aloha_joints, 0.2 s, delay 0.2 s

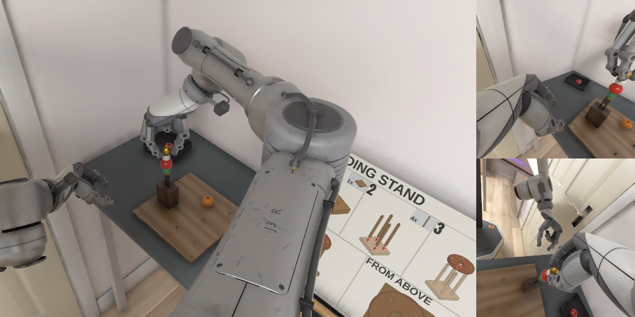R joints 85 23 -76 60 125 -71 -73, 678 52 185, 0 1 -100, -47 88 0, 15, tips 16 35 134, 26 66 135, 7 67 135, -11 43 71. L joints 13 32 -46 120 -15 -75 118, 585 151 89, 47 -48 -74, -71 -70 0, 15, tips 15 -29 134, 16 -73 136, 7 -47 80, -11 -43 71. Torso joints 783. Base. Camera 128 -264 737, 72 20 -67, 35 -93 10
[0.226, 0.561, -0.804, 2.099, -0.264, -1.318, 2.067, 0.14, 0.015, -0.029, 0.134, 0.016, -0.073, 0.136, 0.007, -0.047, 0.080, -0.011, -0.043, 0.071, 1.486, 0.400, -1.334, 1.047, 2.176, -1.233, -1.269, 0.15, 0.016, 0.035, 0.134, 0.026, 0.066, 0.135, 0.007, 0.067, 0.135, -0.011, 0.043, 0.071, 0.783, 0.000, 0.000, 0.000]

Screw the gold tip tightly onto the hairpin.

[0.226, 0.562, -0.804, 2.100, -0.263, -1.318, 2.067, 0.15, 0.015, -0.029, 0.134, 0.016, -0.074, 0.136, 0.007, -0.047, 0.080, -0.011, -0.043, 0.071, 1.484, 0.377, -1.319, 1.009, 2.170, -1.278, -1.308, 0.07, 0.017, 0.041, 0.132, 0.025, 0.062, 0.134, 0.007, 0.063, 0.134, -0.011, 0.044, 0.071, 0.783, 0.000, 0.000, -0.001]
